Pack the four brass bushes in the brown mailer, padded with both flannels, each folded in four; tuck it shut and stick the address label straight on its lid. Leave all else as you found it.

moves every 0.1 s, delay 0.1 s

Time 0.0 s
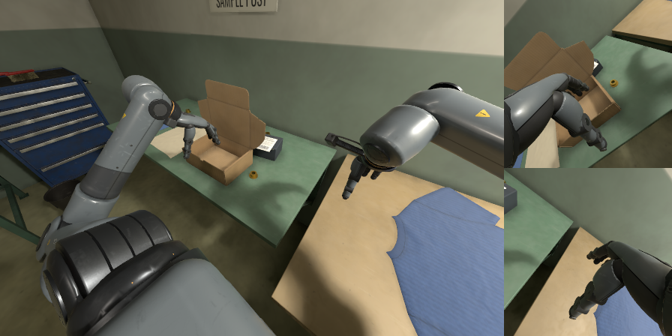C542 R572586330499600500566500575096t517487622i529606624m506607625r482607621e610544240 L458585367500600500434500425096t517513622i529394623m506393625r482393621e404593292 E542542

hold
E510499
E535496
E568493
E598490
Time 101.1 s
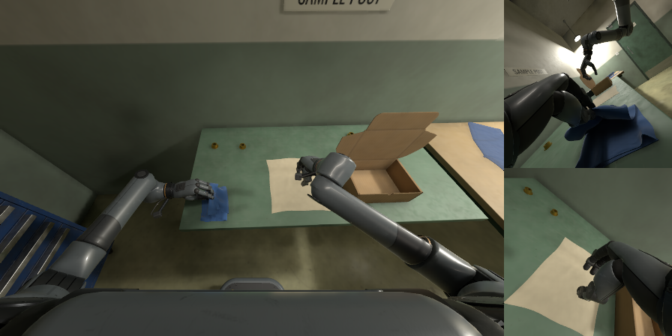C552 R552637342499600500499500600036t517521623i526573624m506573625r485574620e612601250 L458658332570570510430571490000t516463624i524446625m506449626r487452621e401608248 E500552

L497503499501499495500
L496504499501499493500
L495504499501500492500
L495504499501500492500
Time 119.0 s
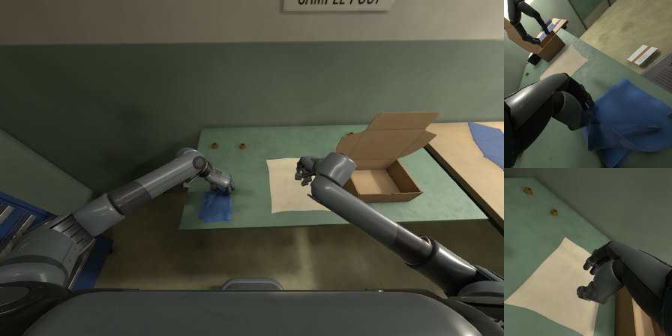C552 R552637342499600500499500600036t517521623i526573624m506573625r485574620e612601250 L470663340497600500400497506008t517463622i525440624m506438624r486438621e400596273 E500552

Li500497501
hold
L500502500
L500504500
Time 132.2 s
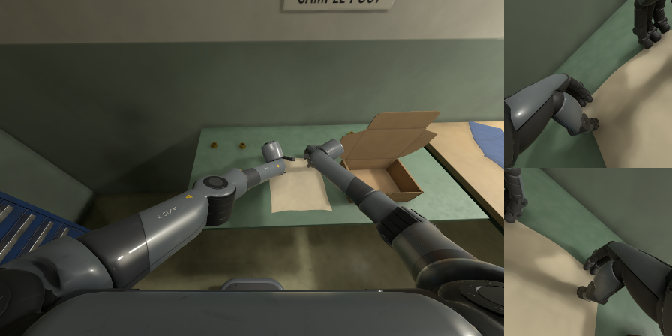C552 R576671391500600500500500600036t517520623i526573624m506573624r485574620e592602281 L527671388500600500492500400036t517479623i526427624m506427624r485427621e480588293 E500552

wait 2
Lt499501501
Lm500500501
Rt499500500 Li500499501
Rt499500501
R500504500
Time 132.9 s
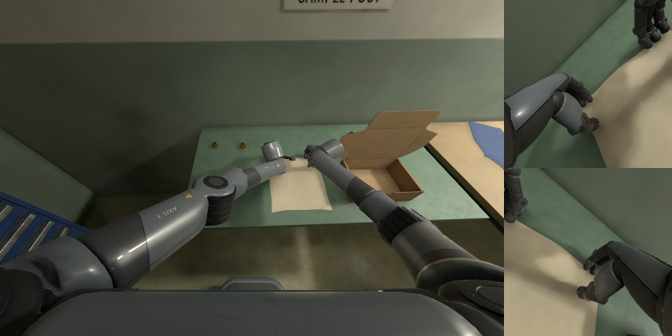C552 R576670392500600500500500600036t517521623i526573624m506573624r485574620e592602281 L527670389500600500492500400035t517479624i526427625m506427625r485427621e480588294 E500552

Rm500499500
L500503500t499502500i500499500
Rm500499500
Rt500499500m500501500
Rt501504500i500498500m500498500r500498500 Lt500497500i500504500m500504500r500502500
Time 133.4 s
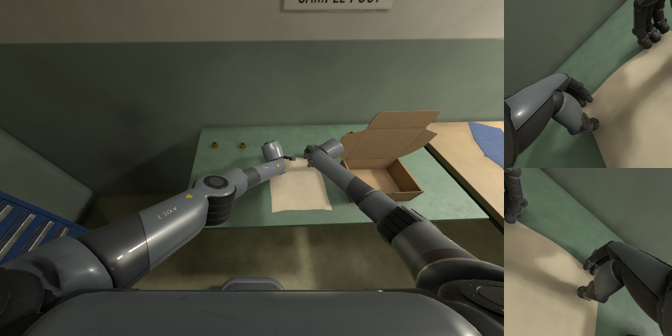C552 R576670392500600500500500600036t516521624i526573624m506572624r485574620e592602282 L527670389500600500492500400036t517479624i526427625m506427625r485427621e480588294 E500552

R501504500t501506499i500496500m500495500r500496500 Lt500494500i499506500m500506500r500505500
Li499506500
R501503500t500506499i500496500m500495500r500496500 Lt500494500i499507500m500506500r500505500
R501503500t500504500i500496500m500495500r500496500 Lt500495500i499507500m500506500r500505500
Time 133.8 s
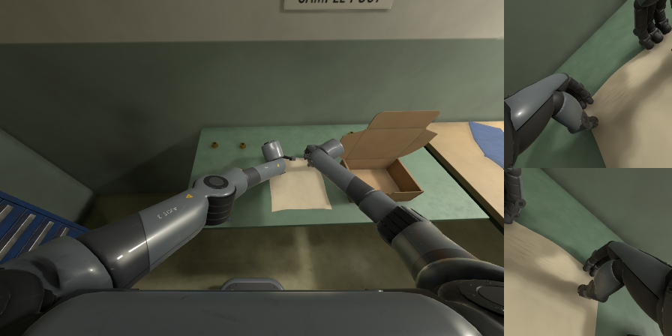C552 R576670392500600500500500600028t517525623i526570624m506568624r485570620e592602282 L527670389500600500492500400026t517475624i525433625m506433625r485431621e480588294 E500552

Ri500496500m500495500r500496500 Lt500495500i499507500m500506500
R501504500t500503500i500496500m500495500r500496500 L499502499t500495500i499507500m500506500r500505500
Rt500503500i500496500m500495500r500496500 Lt500494500i499507500m500506500r500505500
Rt500504500i500496500m500495500r500496500 Lt500494499i499508499m500506499
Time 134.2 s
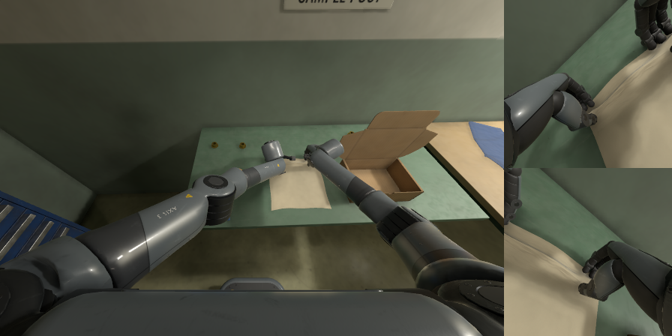C552 R576670392500600500500500600019t517528623i525565624m506562625r486565620e592602281 L527670389500600500492500400013t517469624i525440626m506440625r486437621e480588294 E500552

R501503500t500504500i500496500m500495500r500496500 L500503500t500494499i499508499m500506499r500505500
Rt500504500i500496500m500495500r500496500 Lt500495500i499507499m500506500r500505500
Rt500504500i500496500m500495500r500496500 L499503500i499506499r500505500
R501504500t500505500i500496500m500495500r500496500 Lt500495500m500505500r500505500
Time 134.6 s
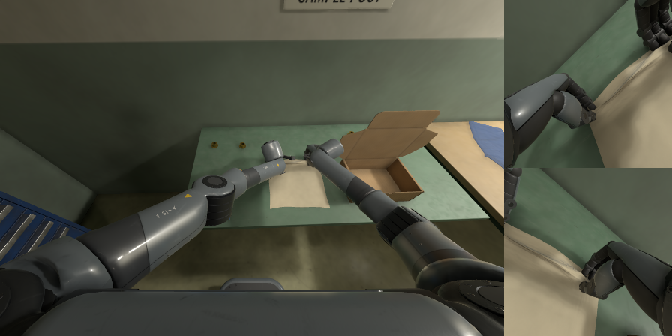C552 R576670391500600500500500600010t517531624i525560624m506556625r486560621e592602281 L527670389501600500492500400001t517464624i524447625m506447625r487443621e480588294 E500552

Rt500505500i500496500m500495500r500496500 Lt500498499i500503499r500505500
Rt500505500i500496500m500495500r500496500 Lt501484495i499511496m500505498r501508500
Rt500506500i500495500m500495500r500496500 L500503500t503472488i499518492m500508495
Rt500506500i500495500m500495500r500496500 L500503500t505463482i498523489m500510494
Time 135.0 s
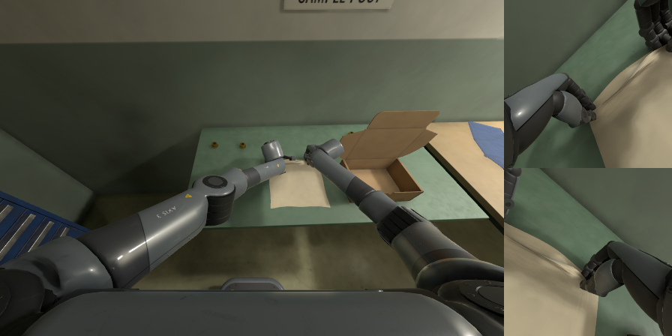C552 R576670392500600500500500600002t516535624i524555625m506551625r487556621e592602282 L527670389500600500492500400000t517464624i524448625m506450625r487450621e480588294 E500552

Rt501502499i500495500r500496500 Lr500501500
Ri499494499m500499499r500496500
Rt501512497i500495498m500496498r500495500
R501504499t503526491i499489495m500493496
